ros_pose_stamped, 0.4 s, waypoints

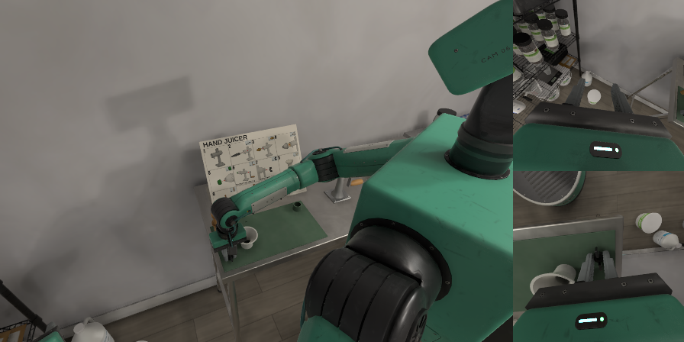R 516 147 13, 1 1 -100, 31 95 1, 19. L 483 623 247, 82 -2 -57, -3 -100 0, 51. Base. Camera 42 460 796, 58 -55 -60, -69 -72 -1
right_pose: {position: {x: 0.5155, y: 0.1473, z: 0.0128}, orientation: {x: 0.157, y: 0.988, z: 0.005, w: 0.002}}
right_gripper: {position: 0.0185}
left_pose: {position: {x: 0.4831, y: 0.6230, z: 0.2473}, orientation: {x: 0.886, y: -0.011, z: 0.463, w: 0.007}}
left_gripper: {position: 0.0508}
base: {forward: 0.0000, left: 0.0000, turn_left: 0.000}

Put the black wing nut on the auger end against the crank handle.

right_pose: {position: {x: 0.5149, y: 0.1446, z: 0.0478}, orientation: {x: 0.157, y: 0.988, z: 0.006, w: 0.003}}
right_gripper: {position: 0.0078}
left_pose: {position: {x: 0.4832, y: 0.6232, z: 0.2472}, orientation: {x: 0.886, y: -0.012, z: 0.464, w: 0.006}}
base: {forward: 0.0000, left: 0.0000, turn_left: 0.001}
